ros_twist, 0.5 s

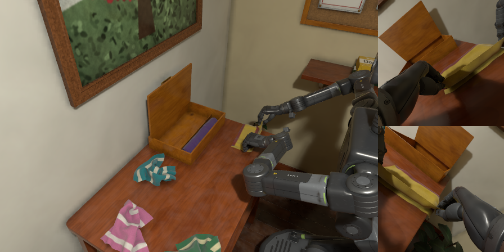R 458 -385 28, 32 14 -94, 93 15 34, 0, tips 15 42 125, 20 53 126, 4 47 126, -12 47 122, -28 49 109. L 457 -164 27, 32 -14 -94, -93 14 -34, 0, tips 13 -47 123, 24 -50 126, 4 -49 125, -12 -47 122, -28 -49 109. Camera 237 894 982, 37 -69 -62, -88 -47 0

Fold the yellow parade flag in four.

right_twist: {linear: {x: -0.001, y: 0.001, z: -0.002}, angular: {x: 0.00, y: -0.02, z: -0.01}}
right_gripper: {position: 0.000}
right_thumb: {thumb_x: 0.000, thumb_y: 0.000, thumb_z: 0.000}
right_index: {index_x: 0.000, index_y: 0.000, index_z: 0.000}
right_middle: {middle_x: 0.000, middle_y: 0.000, middle_z: 0.000}
right_ring: {ring_x: 0.000, ring_y: 0.000, ring_z: 0.000}
right_little: {little_x: 0.000, little_y: 0.000, little_z: 0.000}
left_twist: {linear: {x: -0.001, y: 0.000, z: -0.003}, angular: {x: 0.00, y: 0.00, z: 0.00}}
left_gripper: {position: 0.000}
left_thumb: {thumb_x: 0.000, thumb_y: 0.000, thumb_z: 0.000}
left_index: {index_x: 0.000, index_y: 0.000, index_z: 0.000}
left_middle: {middle_x: 0.000, middle_y: 0.000, middle_z: 0.000}
left_ring: {ring_x: 0.000, ring_y: 0.000, ring_z: 0.000}
left_little: {little_x: 0.000, little_y: 0.000, little_z: 0.000}
